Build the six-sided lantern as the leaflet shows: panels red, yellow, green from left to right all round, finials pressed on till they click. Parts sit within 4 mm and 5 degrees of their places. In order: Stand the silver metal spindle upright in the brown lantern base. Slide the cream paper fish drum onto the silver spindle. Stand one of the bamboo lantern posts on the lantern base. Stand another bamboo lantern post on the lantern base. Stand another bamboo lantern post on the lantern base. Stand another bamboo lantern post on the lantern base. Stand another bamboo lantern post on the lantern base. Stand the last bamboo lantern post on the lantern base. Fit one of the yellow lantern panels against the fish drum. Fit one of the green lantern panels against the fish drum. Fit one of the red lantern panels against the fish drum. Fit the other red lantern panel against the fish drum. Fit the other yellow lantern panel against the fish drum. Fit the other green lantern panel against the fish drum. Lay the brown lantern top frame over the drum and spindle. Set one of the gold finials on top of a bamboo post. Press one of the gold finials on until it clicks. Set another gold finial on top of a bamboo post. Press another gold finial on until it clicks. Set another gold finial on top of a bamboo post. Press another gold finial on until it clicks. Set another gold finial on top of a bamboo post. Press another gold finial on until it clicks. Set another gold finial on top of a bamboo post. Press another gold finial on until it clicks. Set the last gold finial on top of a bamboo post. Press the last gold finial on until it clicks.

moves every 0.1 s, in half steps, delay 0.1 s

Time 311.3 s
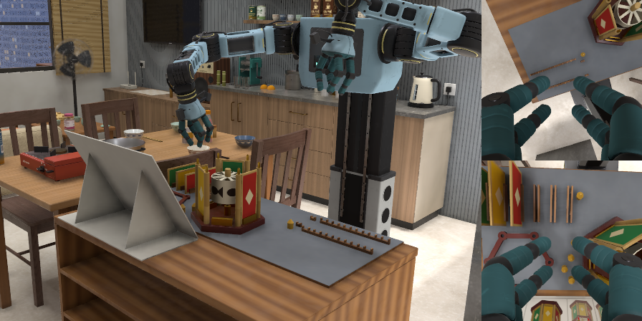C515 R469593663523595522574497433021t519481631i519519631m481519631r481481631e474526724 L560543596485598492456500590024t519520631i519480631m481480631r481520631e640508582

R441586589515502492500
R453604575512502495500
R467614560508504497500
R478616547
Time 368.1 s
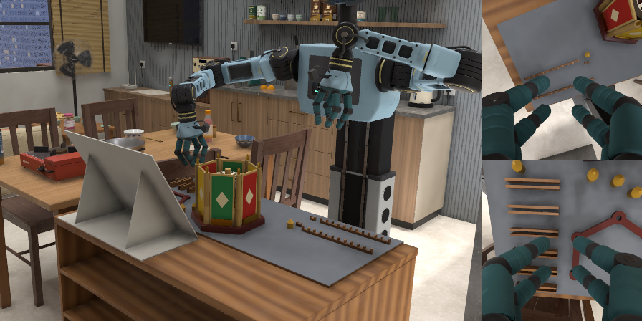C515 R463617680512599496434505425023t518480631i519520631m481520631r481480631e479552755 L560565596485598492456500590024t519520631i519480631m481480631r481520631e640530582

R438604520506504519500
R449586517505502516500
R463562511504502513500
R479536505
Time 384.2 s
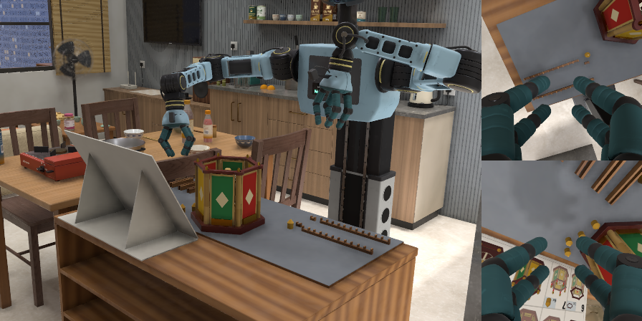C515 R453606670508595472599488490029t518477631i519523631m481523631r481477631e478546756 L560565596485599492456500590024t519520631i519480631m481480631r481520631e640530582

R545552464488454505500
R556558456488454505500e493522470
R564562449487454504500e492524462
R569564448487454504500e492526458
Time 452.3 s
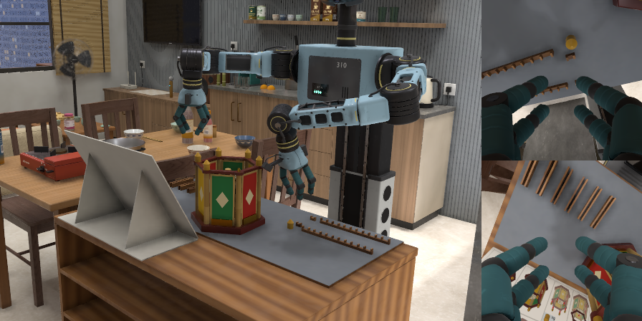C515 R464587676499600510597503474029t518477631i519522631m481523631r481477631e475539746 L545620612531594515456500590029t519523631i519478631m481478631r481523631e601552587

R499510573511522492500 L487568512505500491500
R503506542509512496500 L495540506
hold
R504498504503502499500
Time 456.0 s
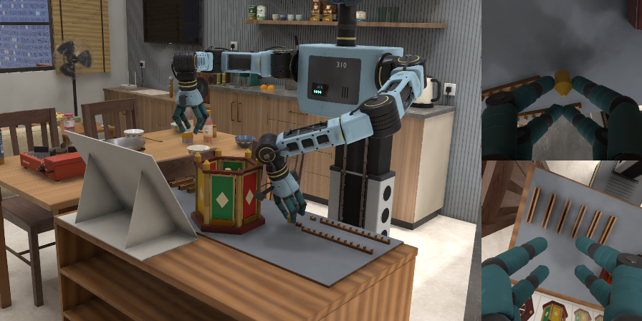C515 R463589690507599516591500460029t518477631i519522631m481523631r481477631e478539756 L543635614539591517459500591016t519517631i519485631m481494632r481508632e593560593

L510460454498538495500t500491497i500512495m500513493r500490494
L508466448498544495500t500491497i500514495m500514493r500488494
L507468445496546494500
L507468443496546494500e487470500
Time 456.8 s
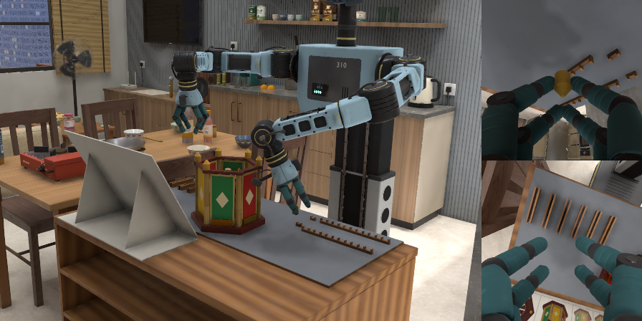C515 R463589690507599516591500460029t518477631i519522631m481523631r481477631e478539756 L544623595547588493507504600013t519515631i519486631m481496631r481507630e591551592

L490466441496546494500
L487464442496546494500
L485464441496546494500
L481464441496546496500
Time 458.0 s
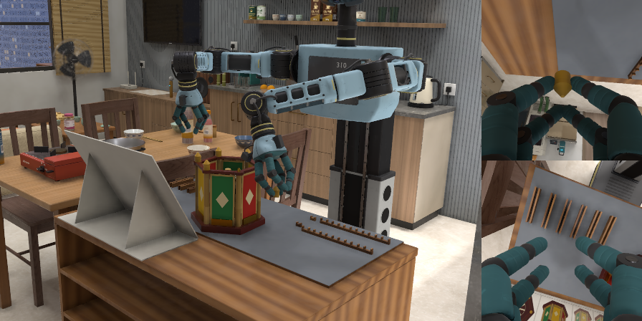C515 R463589690507599516591500460029t518477631i519522631m481523631r481477631e478540756 L525600565526585454573513567013t519515631i519486631m481496631r481507630e586537594

L425432507498530521500
L437452535502538510500
L451472556504542500500
L465488570505544494500e485488512
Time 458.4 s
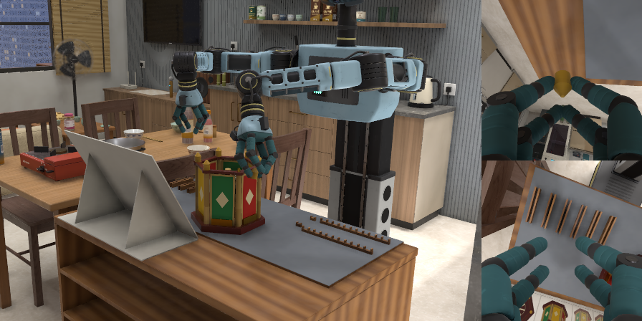C515 R463589690507599516591500460029t518477631i519522631m481523631r481477631e478540756 L512589566509587451582522553013t519515631i519486631m481496631r481507630e584533596

L473498576505544489500e487490513
L478502579507544486500e483492516
L482504580507542486500
L481504582508542484500
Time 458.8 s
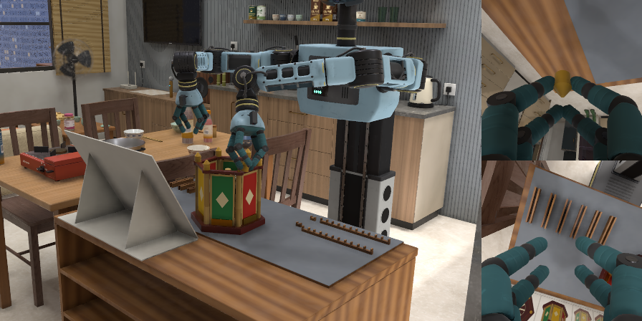C515 R463589690507599516591500460029t518477631i519522631m481523631r481477631e478539756 L507589579502588452594514530013t519515631i519486631m481496631r481507630e582531598

L483506583507542486500
L483506581507542486500
L486506576507540486500
L489504562506532488500
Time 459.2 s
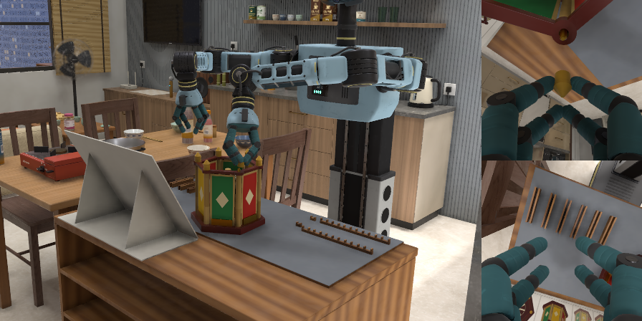C515 R463589690507599516591500460029t518477631i519522631m481523631r481477631e478539756 L503590593498590455600505507013t519515631i519486631m481496631r481507630e579531601

L493502546505524491500
L497500528
hold
hold
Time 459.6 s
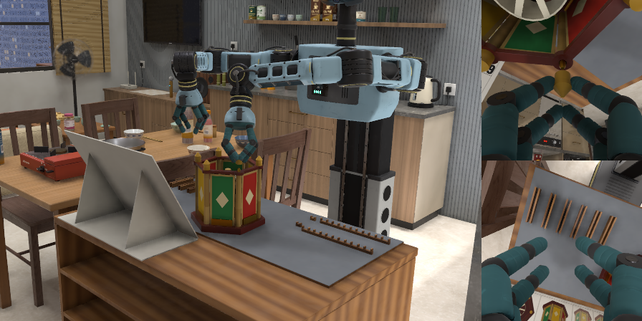C515 R463589690507599516591500460029t518477631i519522631m481523631r481477631e478539756 L501591600497591458600500493013t519515631i519486631m481496631r481507630e577531603

hold
hold
L504500497t500493498i500514494
L504500496
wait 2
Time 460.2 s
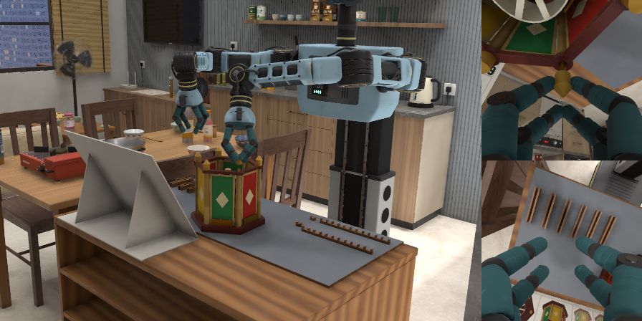C515 R463589690507599516591500460029t518477631i519522631m481523631r481477631e478539756 L501591600497591458600500493013t519516631i519487631m481496631r481507630e577531603

L504504500
L504510500
L503514499
L503516499
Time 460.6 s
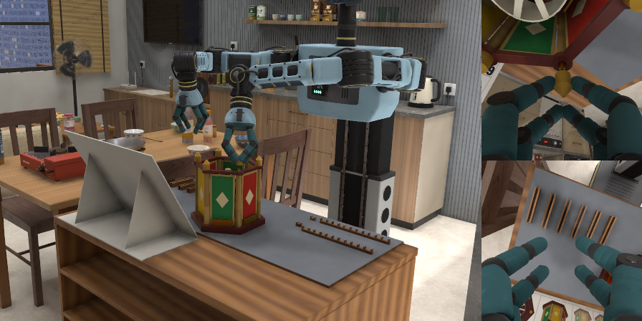C515 R463589690507599516591500460029t518477631i519522631m481523631r481477631e478539756 L501592600497591458600500493013t519516631i519487631m481496631r481507630e577532603

L503516499
L504514500
hold
L504504500
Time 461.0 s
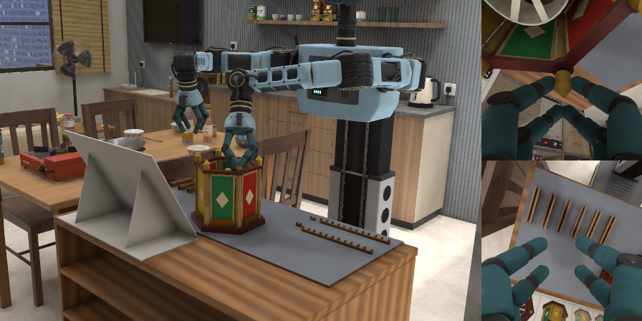C515 R463589690507599516591500460029t518477631i519522631m481523631r481477631e478539756 L501594600497591458600500493013t519516631i519487631m481496631r481507630e576533603

hold
hold
hold
L504502502t500496498i500507497m500506497r500494497
Lt500499500i500499500m500501500r500501500
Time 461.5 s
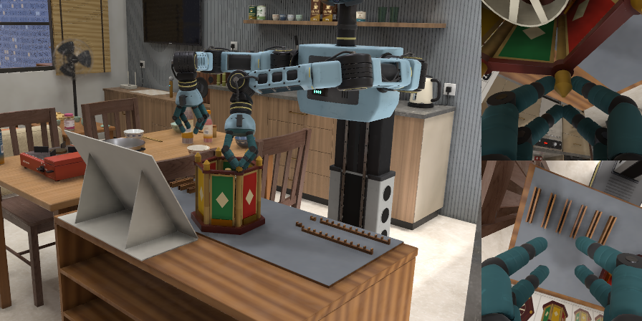C515 R463589690507599516591500460029t518477631i519522631m481523631r481477631e478539756 L501595600497591458600500493013t519516631i519487631m481496631r481507630e577533603

L504502502t500502500i500498500m500498500r500502500
L503498499t500504500i500496500m500496500r500504500
L503488499503502499500t500508500i500493500m500486500r500511500e498490504
L503478499504502500500m500485500
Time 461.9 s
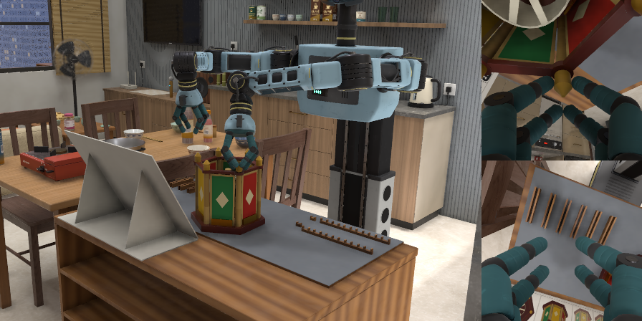C515 R463589690507599516591500460029t518477631i519522631m481523631r481477631e478539756 L501595600497591458600500493019t519519631i519483631m481493631r481511631e576534603

L504476497513500500500t500501500i500497500
L504480496525500499500i500499500r500504500
L505486494535500498500r500502500
L504490493541500498500
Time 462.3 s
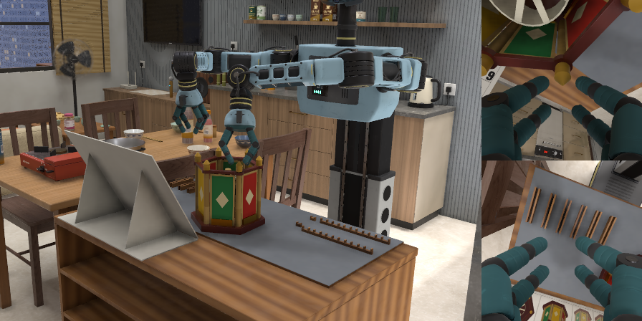C515 R463589690507599516591500460029t518477631i519522631m481523631r481477631e478539756 L501592600498594467600500493027t519522631i519479631m481480631r481520631e577532602

L505490491544500498500
L504490493543500499500
L503492495536500500500
L504494496527500500500
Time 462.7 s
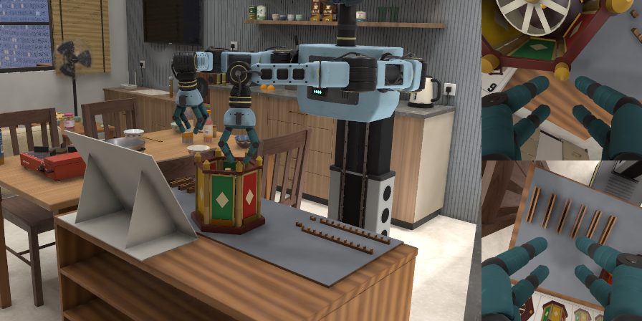C515 R463589690507599516591500460029t518477631i519522631m481523631r481477631e478539756 L501591599499600491600500493026t519521631i519479631m481479631r481521631e579534601

hold
hold
hold
L504498502500500500500
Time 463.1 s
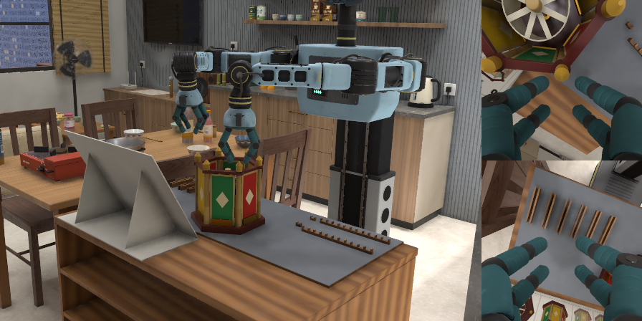C515 R463589690507599516591500460029t518477631i519522631m481523631r481477631e478539756 L502590599500600500600500493026t519521631i519479631m481479631r481521631e579536600

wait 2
L503500499t500495500i500505500m500505500r500495500
L503502499501498498500
Lt500495500i500505500m500505500
Lt500495500i500505500m500505500r500495500
Lt500495500i500505500m500505500r500495500
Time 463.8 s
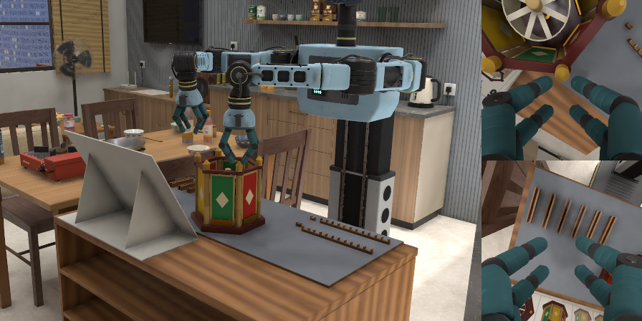C515 R463589690507599516591500460029t518477631i519522631m481523631r481477631e478539756 L501591599501600500600499493017t519517631i519483631m481483631r481517631e578536601

Lt500495500i500505500m500505500r500495500
Lt500495500i500505500m500505500r500495500
L504500500t500495500i500505500m500505500r500495500
L504508500t500495500i500505500m500505500r500495500
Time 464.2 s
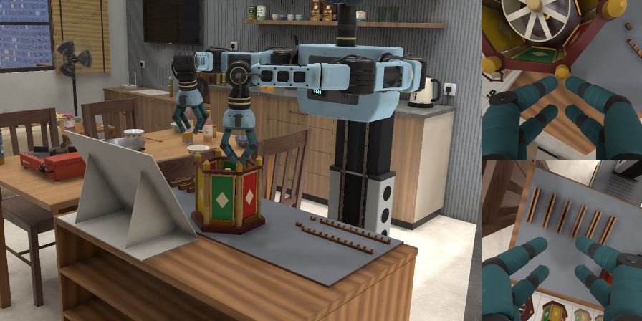C515 R463589690507599516591500460029t518477631i519522631m481523631r481477631e478539756 L501591599501600500600499494006t519511631i519489631m481489631r481511631e578536601

L504516500t500495500i500505500m500505500r500495500
L504520502t500499500i500501500m500502500r500499500
L504518502t500493497i500511495m500511495r500489495
L504518502t500495498i500509496m500509496r500491496
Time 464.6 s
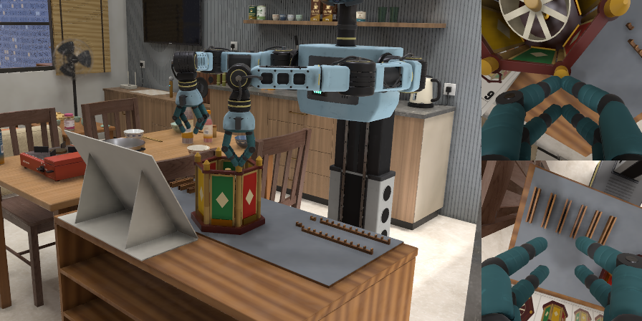C515 R463589690507599516591500460029t518477631i519522631m481523631r481477631e478539756 L501592599501600500600499494000t519506631i519493631m481493632r481507631e578537601

L504522500t500495498
hold
hold
hold
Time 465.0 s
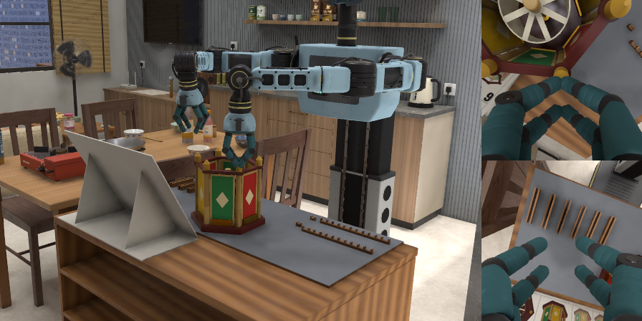C515 R463589690507599515591500460029t518477631i519522631m481523631r481477631e478539756 L502593599500600501600500494000t519505630i519493630m481494631r481506631e578538601

L503502499t500498499i500504498m500504498r500496498
L503486499t500500501i500500501m500501500r500501500
L503470499t500502500i500498500m500498500r500502500
L507458499497500501500t500504500i500496500m500496500r500504500
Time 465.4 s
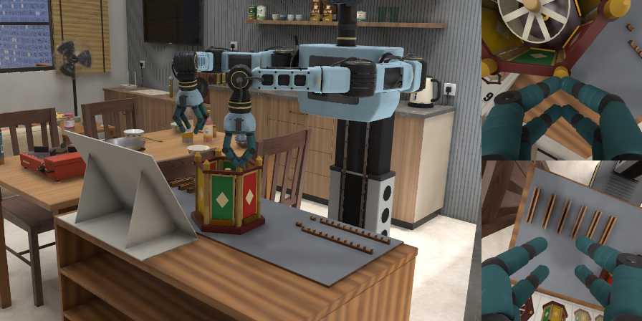C515 R463589690507599516591500460029t518477631i519522631m481523631r481477631e478539755 L502593599501600501600499494000t519505630i519493630m481494631r481507631e578538601

L523452498493500501500t500511500i500490500m500489500r500510500e521468486
L546456494490500502500t500522501i500478501m500478500r500521500
L573468485486500502500t500528501i500473501m500472500r500527500
L596480479482500500500i500479500
